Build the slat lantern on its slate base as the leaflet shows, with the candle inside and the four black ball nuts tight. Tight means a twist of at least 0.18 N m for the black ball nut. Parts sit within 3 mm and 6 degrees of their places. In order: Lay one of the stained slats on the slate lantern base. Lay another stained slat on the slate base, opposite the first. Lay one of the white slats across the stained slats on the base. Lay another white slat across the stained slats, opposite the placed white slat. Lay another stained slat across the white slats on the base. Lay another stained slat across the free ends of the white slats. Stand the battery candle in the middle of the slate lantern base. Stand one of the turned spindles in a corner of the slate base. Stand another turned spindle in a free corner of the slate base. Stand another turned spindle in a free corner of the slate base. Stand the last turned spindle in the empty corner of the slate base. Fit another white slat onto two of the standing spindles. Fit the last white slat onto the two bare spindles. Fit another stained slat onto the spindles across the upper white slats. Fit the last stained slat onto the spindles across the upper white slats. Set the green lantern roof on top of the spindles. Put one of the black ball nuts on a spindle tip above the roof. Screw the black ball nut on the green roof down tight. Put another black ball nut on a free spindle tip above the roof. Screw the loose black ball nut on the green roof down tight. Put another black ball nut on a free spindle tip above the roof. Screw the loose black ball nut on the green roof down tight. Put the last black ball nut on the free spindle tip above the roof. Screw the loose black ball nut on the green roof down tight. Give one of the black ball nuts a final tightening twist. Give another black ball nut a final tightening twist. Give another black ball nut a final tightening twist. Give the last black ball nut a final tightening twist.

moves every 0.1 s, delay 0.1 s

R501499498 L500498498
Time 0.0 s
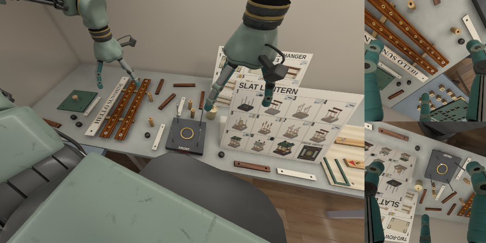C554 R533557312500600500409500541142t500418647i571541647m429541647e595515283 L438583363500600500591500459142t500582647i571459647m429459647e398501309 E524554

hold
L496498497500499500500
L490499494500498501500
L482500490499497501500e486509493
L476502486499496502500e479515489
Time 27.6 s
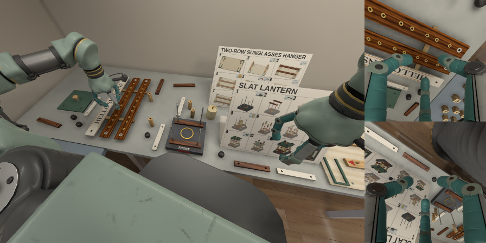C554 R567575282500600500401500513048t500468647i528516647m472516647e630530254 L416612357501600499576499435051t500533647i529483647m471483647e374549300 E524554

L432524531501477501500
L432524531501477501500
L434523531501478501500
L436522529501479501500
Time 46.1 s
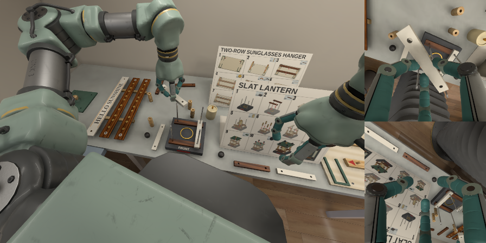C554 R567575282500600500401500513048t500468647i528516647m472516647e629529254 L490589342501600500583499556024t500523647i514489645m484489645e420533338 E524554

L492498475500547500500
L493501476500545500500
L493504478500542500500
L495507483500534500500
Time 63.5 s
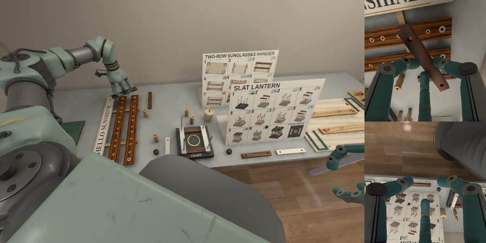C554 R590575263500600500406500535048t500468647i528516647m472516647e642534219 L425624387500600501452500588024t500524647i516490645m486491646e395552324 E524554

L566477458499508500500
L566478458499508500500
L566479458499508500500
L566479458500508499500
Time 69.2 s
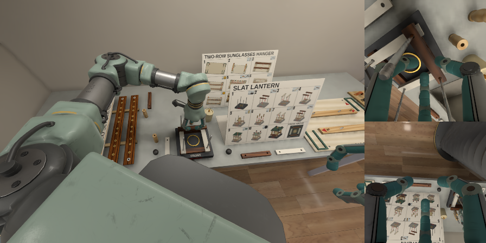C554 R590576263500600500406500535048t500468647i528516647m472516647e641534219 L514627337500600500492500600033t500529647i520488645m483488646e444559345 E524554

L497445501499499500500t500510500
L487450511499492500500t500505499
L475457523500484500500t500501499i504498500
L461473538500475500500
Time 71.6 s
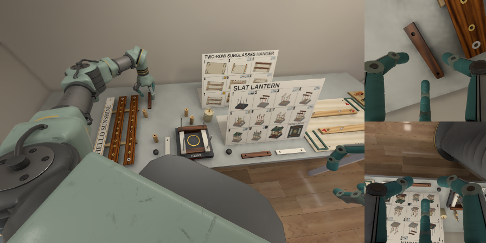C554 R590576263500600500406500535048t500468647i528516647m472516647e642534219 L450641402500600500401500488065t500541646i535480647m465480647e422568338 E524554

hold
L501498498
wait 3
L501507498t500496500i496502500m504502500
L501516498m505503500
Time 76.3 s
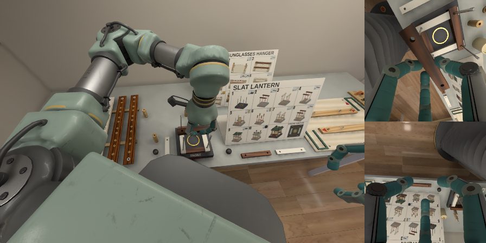C554 R589575263500600500406500535048t500468647i528516647m472516647e641534219 L516600307499600500486499599020t500526647i511493645m487492645e459546346 E524554

L500508496500503499500
hold
hold
hold
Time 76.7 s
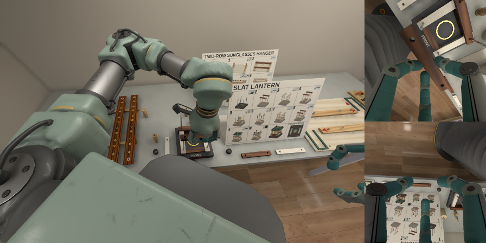C554 R590575263500600500406500535048t500468647i528516647m472516647e641534219 L517604305500600500490500599020t500526647i511493645m487492645e461548346 E524554

hold
hold
L497500501
hold
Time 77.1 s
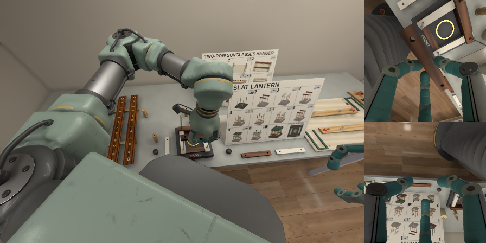C554 R590575263500600500406500535048t500468647i528516647m472516647e641534219 L517604305500600500490500599020t500526647i511493645m487492645e460548346 E524554

hold
hold
hold
L497502505
L496506510501500499500
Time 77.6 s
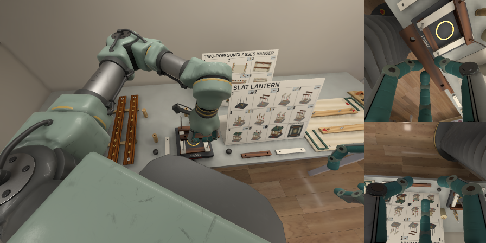C554 R590575263500600500406500535048t500468647i528516647m472516647e641534219 L517604305500600500490500599020t500526647i511493645m487492645e460548346 E524554

L495508511
L496508507501500499500
L498506502501500499500
L499505500
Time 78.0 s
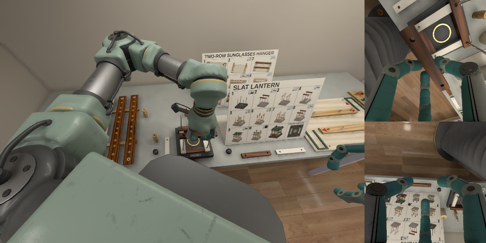C554 R590575263500600500406500535048t500468647i528516647m472516647e641534219 L516607309500600501490499599020t500526647i511493645m487492645e457549346 E524554

L499504499
L499506499
L498514499
L499524499
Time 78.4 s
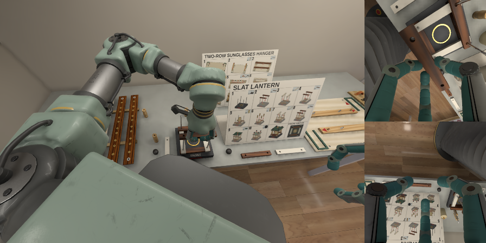C554 R590575263500600500406500535048t500468647i528516647m472516647e641534219 L516609309501600502490498599020t500526647i511493645m487492645e457551346 E524554

L499536500
L499545500
L498550499
L498549499
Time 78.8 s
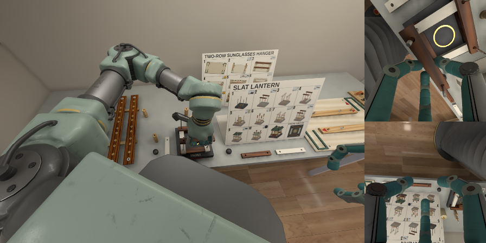C554 R590575263500600500406500535048t500468647i528516647m472516647e641534219 L516622309501600502490499599020t500526647i511493645m487492645e456561345 E524554

L499541499
L499530499
L499516499
hold
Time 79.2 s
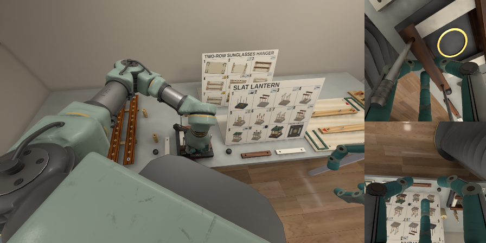C554 R590575263500600500406500535048t500468647i528516647m472516647e641534219 L516636309501600502490499599020t500526647i511493645m487492645e456570344 E524554

hold
hold
Lt500494498i500504499m499503500
L499496500t500498499i500501500m500501500
L499484500499500500500t500501500i501500500m499500500
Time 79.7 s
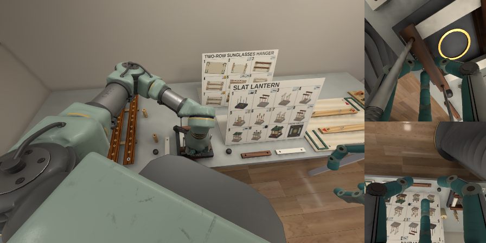C554 R590575263500600500406500535048t500468647i528516647m472516647e641534219 L516637309501600502490498599021t500526647i511492646m487492645e456570344 E524554

L499470500498500501500t500502500i502499500m498499500
L499456499t500503500i504498500m496498500
L499449499t500504500i505498500m495498500
L499445499t500511500i516492501m486492501e502460505
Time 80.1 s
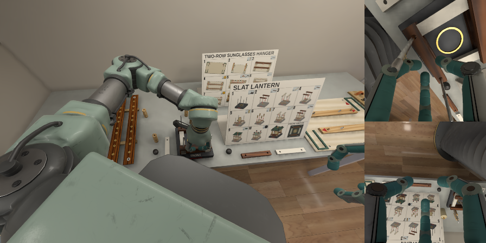C554 R590575263500600500406500535048t500468647i528516647m472516647e641534219 L516625309500600500489500599028t500530647i514491646m484490645e456562345 E524554

L498445501500499500500t500514499i520490501m482490501
L496446510500495500500t500509499
L493450522500490500500t500502499i511494500
L488466543500483500500m496498500
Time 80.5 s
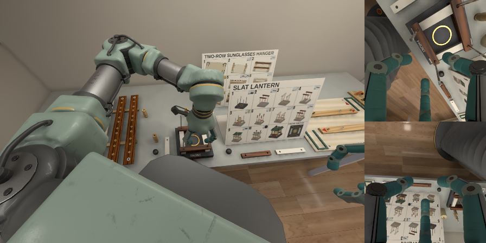C554 R590575263500600500406500535048t500468647i528516647m472516647e641534219 L515606312500600500485500599062t500541646i532481647m467481646e454548346 E524554

L485484560499476500500i502499500
L488500571499472500500
L496507575500470500500
L511510573501469500500
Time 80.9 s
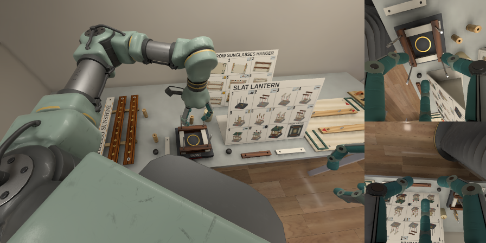C554 R590575263500600500406500535048t500468647i528516647m472516647e642534219 L512603334500600499455501589063t500540646i534480647m466480646e443546345 E524554

L524511569501469500500
L538514562501469500500
L545518555501470500500
L543530544501473500500
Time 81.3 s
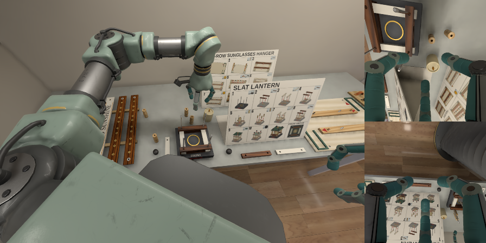C554 R590575263500600500406500535048t500468647i528516647m472516647e641534219 L523608357500600499426501567063t500540646i534480647m466480646e453550346 E524554

L535540533501477500500
L522542519502484500500
L512536508501490499500
L507524499500495497500
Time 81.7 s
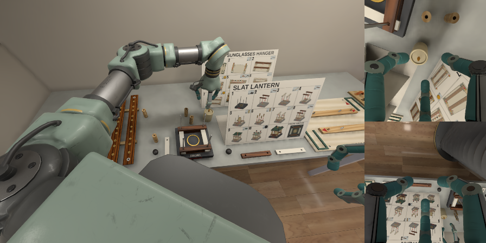C554 R589575262500600500406500535048t500468647i528516647m472516647e641534219 L532622367500600499413500549063t500540646i534480647m466480646e465558344 E524554

L508516495498498494500
L510510493496499492500
L510508493495500491500
L506505495
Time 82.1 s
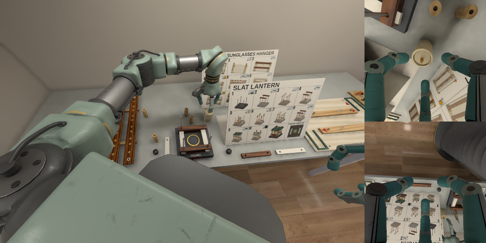C554 R590575263500600500406500535048t500468647i528516647m472516647e641534219 L536627365508600495412509546063t500540646i534480647m466480646e465564344 E524554

hold
hold
hold
hold
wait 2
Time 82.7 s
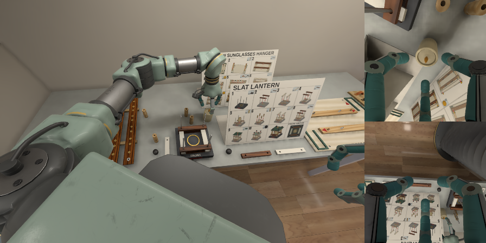C554 R590575263500600500406500535048t500468647i528516647m472516647e641534219 L537627364510599494412512547063t500540646i534480647m466480646e464565344 E524554

L499498498
hold
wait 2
L499507500
L499516500
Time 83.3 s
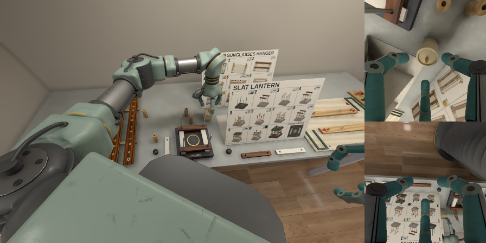C554 R590575263500600500406500535048t500468647i528516647m472516647e641534219 L537627364510599494412512547063t500540646i534480647m466480646e464565344 E524554

L499523499500500499500
L499523499
L499521499
L499518499
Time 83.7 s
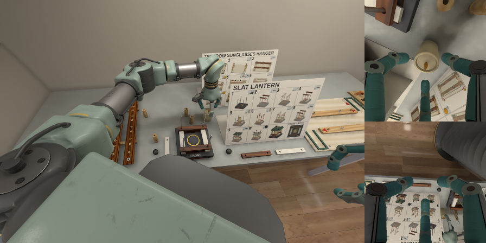C554 R590575263500600500406500535048t500468647i528516647m472516647e641534219 L537635364511599494412513547063t500540646i534480647m466480646e465571342 E524554

L499514499
L499510500
L499506500
L499503500
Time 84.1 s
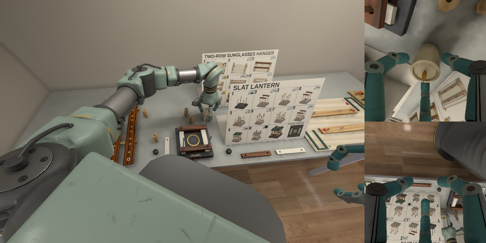C554 R589575263500600500406500535048t500468647i528516647m472516647e641534219 L537640364511599494412513547063t500540646i534480647m466480646e465573342 E524554

hold
hold
hold
L498498498t500496500i497502500m503502500
Li496503500m504502500
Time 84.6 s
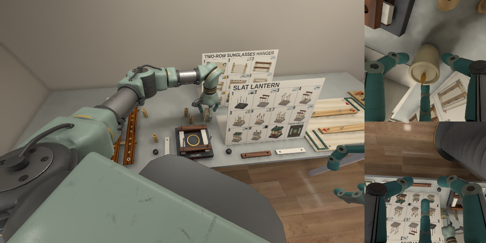C554 R590575263500600500406500535048t500468647i528516647m472516647e641534219 L537641364511599494412513547063t500540646i534480647m466480646e465574342 E524554

Lt500496500m504502500
Lt500496500i496502500m504502500
Lt500496500i496502500m504502500
Lt500496500i496502500m504502500
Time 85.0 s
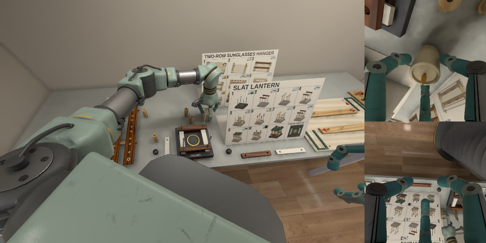C554 R590575263500600500406500535048t500468647i528516647m472516647e641534219 L537641364511599494412513547054t500535646i530483647m470483646e465574342 E524554

Lt500496500i496502500m504502500
Lt500501500i496502500m499500500
Lt500498499i497502499m503502499
Lt500493498i491506497m510506497
Lt500487496i486509494m517509494
Lt500486496i484509493m517510493
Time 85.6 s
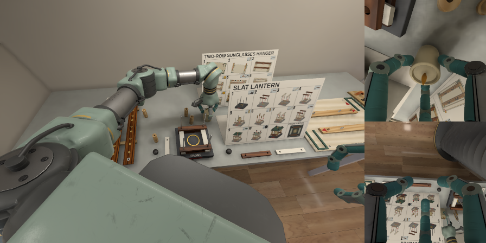C554 R590575263500600500406500535048t500468647i528516647m472516647e641534219 L537641364511599494412513547046t500532646i526485646m473484646e465574342 E524554

L497499501500500501500
L495499503
L492499505
L489499505
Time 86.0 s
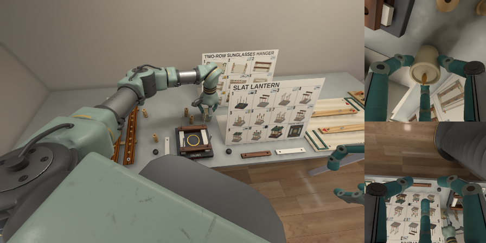C554 R589575263500600500406500535048t500468647i528516647m472516647e641534219 L536641365510599494412512547045t500531646i526485646m474485646e465573342 E524554

L489499505
L490499504
hold
hold
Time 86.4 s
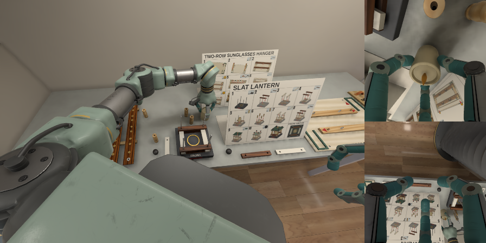C554 R590575263500600500406500535048t500468647i528516647m472516647e641534219 L533641367510599494412512547045t500531646i526485646m474485646e463573342 E524554

hold
Lt500490497i488507496m511508496
L498499499t500497499i496502499m504503499
L498499499500500499500t500501500i501500500m499500500
L498499499501500500500t500502500i502499500m498499500
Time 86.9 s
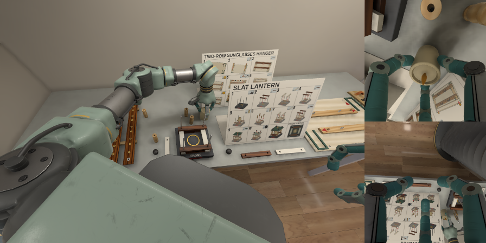C554 R590575263500600500406500535048t500468647i528516647m472516647e641534219 L533641367510599494412512547047t500532646i527485646m473484646e462573342 E524554

L499499499502500502500t500503500i503499500m497498500
L500499498503500506500t500504500i503498500m497498500
L500499498504500508500t500505500i505497500m495497500
L501498498505500508500t500503500m496498500
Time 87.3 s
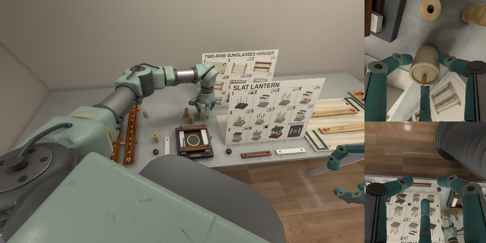C554 R590575263500600500406500535048t500468647i528516647m472516647e641534219 L533641366505600497412506547055t500537646i530483647m470482647e465572342 E524554

hold
hold
L499499499501500501500
L498499499
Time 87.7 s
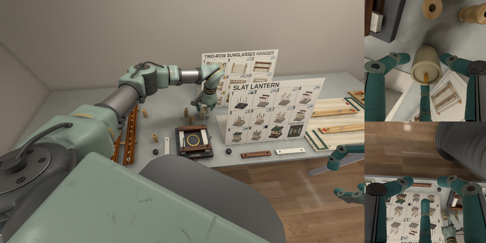C554 R589575263500600500406500535048t500468647i528516647m472516647e641534219 L533641366501600500412500547060t500538646i533481647m467481647e467571342 E524554

hold
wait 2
L498499500
hold
hold
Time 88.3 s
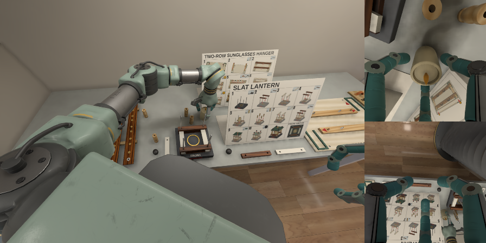C554 R589575263500600500406500535048t500468647i528516647m472516647e641534219 L533641367500600500412500547060t500538646i533481647m467481647e467570342 E524554

hold
L499499500499501500500t500496500i496502500m503502500
L500499500m504503500
Lt500496500i496502500
Lt500496500i496502500m504503500
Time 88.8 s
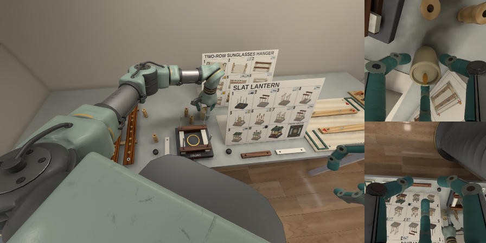C554 R590575263500600500406500535048t500468647i528516647m472516647e641534219 L533641367500600500412500548054t500535646i530483647m469482647e468570342 E524554

Lt500496500i496502500m504502500
Lt500496500i496502500m504502500
Lt500501500i501500500m504502500
Lt500497499i496503499m504502499
Lt500492497i490506496m510506496
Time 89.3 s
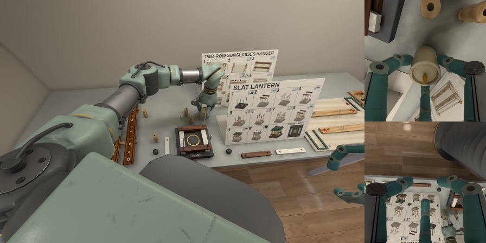C554 R590575263500600500406500535048t500468647i528516647m472516647e641534219 L533641367500600500412500548048t500533647i528484647m473485647e468570342 E524554

Lt500486495i483510493m515509493
Lt500486496i482510493m516509493
L499495499m515509494
L498481499i484510494
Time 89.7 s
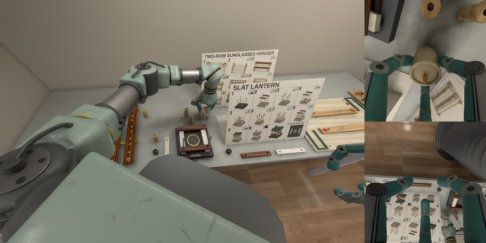C554 R589575263500600500406500535048t500468647i528516647m472516647e641534219 L533641367500600499412500548045t500531646i526485646m474485646e468570342 E524554

L498462499
L497442496501502499500
L496428492500504499500
L493422486500507500500
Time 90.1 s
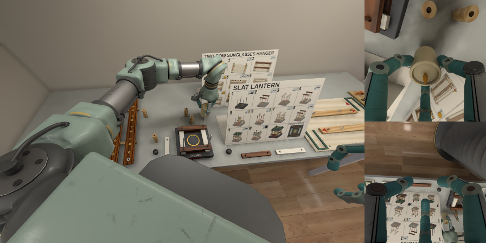C554 R589575262500600500406500535048t500468647i528516647m472516647e641534219 L533628366501600500413500549045t500531646i526485646m474485646e465560344 E524554

L489422479500509500500
L484428467500512500500
L479437455500515500500
L474452443499519500500
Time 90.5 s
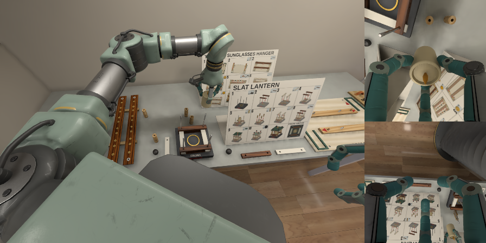C554 R589575262500600500406500535048t500468647i528516647m472516647e641534219 L529602358501600501419500558045t500531646i526485646m474485646e458544346 E524554

L470466435499522501500
L469481431499523501500
L470491434500523501500
L476503447499519500500
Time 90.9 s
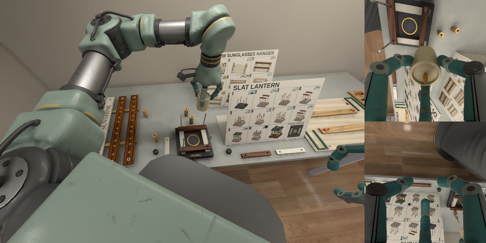C554 R590575263500600500406500535048t500468647i528516647m472516647e641534219 L520591337501600501436500577045t500531646i526485646m474485646e449539345 E524554

L484510464499514500500
L491510481
L496506492
hold
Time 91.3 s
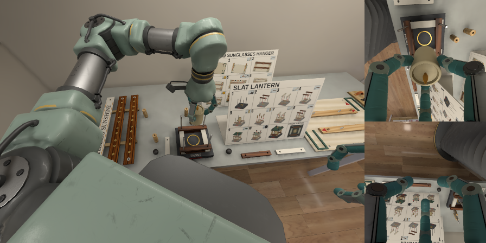C554 R590575263500600500406500535048t500468647i528516647m472516647e641534219 L514593325501600500449500586045t500531646i526485646m474485646e447541346 E524554

hold
hold
L500506500
L501514500
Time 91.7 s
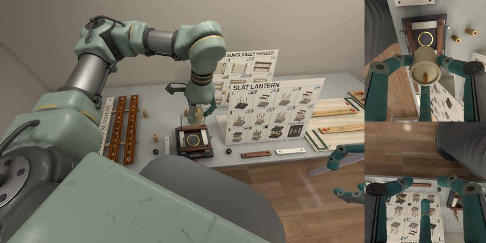C554 R590575263500600500406500535048t500468647i528516647m472516647e641534219 L514594324500600500449500586045t500531646i526485646m474485646e447541346 E524554

L501526500
L500534500
L499541500
L498545499
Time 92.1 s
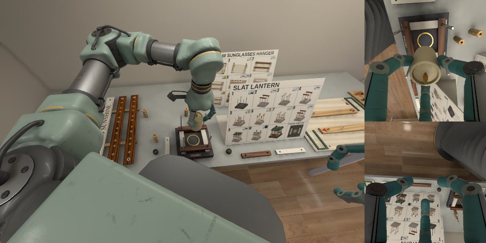C554 R590575263500600500406500535048t500468647i528516647m472516647e641534219 L515603325500600500449500586045t500531646i526485646m474485646e448546346 E524554

L498548499
L498548499
L499547499
L499545499
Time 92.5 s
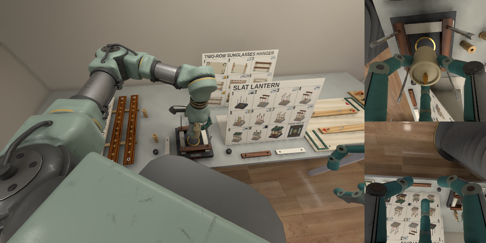C554 R590575263500600500406500535048t500468647i528516647m472516647e641534219 L515623325500600500449500586045t500531646i526485646m474485646e447560345 E524554

L499536499
L499526499
L499513499501500500500
hold
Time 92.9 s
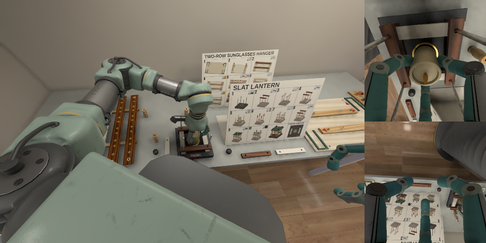C554 R590575263500600500406500535048t500468647i528516647m472516647e641534219 L515633325500600500449500586045t500531646i526485646m474485646e447566344 E524554

L499500499t500487495i485511493m514509494
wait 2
Lt500493498i492506497m507505497
L499495500t500500501i500500501m501500500
L499483500t500501500i501499500m499499500
